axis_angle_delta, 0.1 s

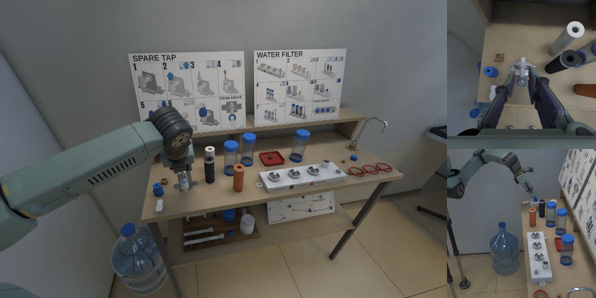R 710 3 132, 50 0 -87, 0 -100 0, 26. Base. Camera 242 -22 518, 80 -20 -57, -25 -97 0

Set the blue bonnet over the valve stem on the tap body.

position: 0.3 0.8 2.6; rotation: -0.14 0.96 0.24 3.5; gripper: 4.8
base: 0.0 0.0 0.0
